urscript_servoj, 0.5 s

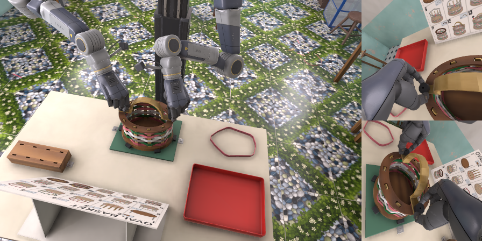R joints 56 68 -108 111 54 -46 14, 415 -89 152, 0 0 -100, 64 77 0, 9, tips 16 30 124, 15 64 124, 6 44 63, -10 42 57, -22 41 51. L joints 28 22 -74 110 -16 -106 71, 418 95 151, 0 -1 -100, -87 -49 0, 9, tips 13 -30 124, 15 -64 125, 7 -44 64, -10 -42 57, -22 -41 52. Torso joints 660. Base. Camera 977 169 813, -63 -4 -77, -16 98 7
servoj([0.9797, 1.1835, -1.8932, 1.9363, 0.9380, -0.8006, 0.2483]) # right
rq_move(231) # right
set_thumb([0.016, 0.030, 0.124]) # right
set_index([0.015, 0.064, 0.124]) # right
set_middle([0.006, 0.044, 0.063]) # right
set_ring([-0.010, 0.042, 0.057]) # right
set_little([-0.022, 0.041, 0.051]) # right
servoj([0.4882, 0.3753, -1.2971, 1.9191, -0.2724, -1.8462, 1.2404]) # left
rq_move(230) # left
set_thumb([0.013, -0.030, 0.124]) # left
set_index([0.015, -0.064, 0.125]) # left
set_middle([0.007, -0.044, 0.064]) # left
set_ring([-0.010, -0.042, 0.057]) # left
set_little([-0.022, -0.041, 0.052]) # left
set_torso([0.660])
set_base([0.000, 0.000, 0.0000])

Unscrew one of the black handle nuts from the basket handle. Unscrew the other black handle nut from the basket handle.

servoj([0.9586, 0.9319, -1.8454, 2.0332, 0.4216, -1.1852, 0.8459]) # right
rq_move(221) # right
set_thumb([0.015, 0.029, 0.124]) # right
set_index([0.015, 0.067, 0.124]) # right
set_ring([-0.010, 0.041, 0.057]) # right
set_little([-0.022, 0.041, 0.052]) # right
servoj([0.9319, 0.3646, -1.5777, 2.0283, -0.0583, -1.5273, 0.7387]) # left
rq_move(220) # left
set_thumb([0.013, -0.026, 0.124]) # left
set_index([0.015, -0.066, 0.125]) # left
set_middle([0.007, -0.044, 0.066]) # left
set_ring([-0.010, -0.042, 0.058]) # left
set_little([-0.021, -0.041, 0.053]) # left
set_base([0.000, 0.000, -0.0004])
